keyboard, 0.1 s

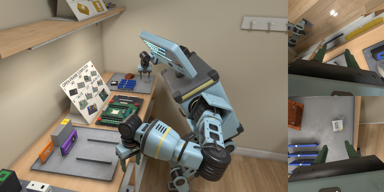R 20 712 1568, 2 97 26, 100 -2 0, 55. L -44 673 591, -1 100 0, -82 -1 -57, 58. Base. Camera 786, 1 50 87, 100 -2 0

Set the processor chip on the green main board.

R> d6 f5 w15 e2
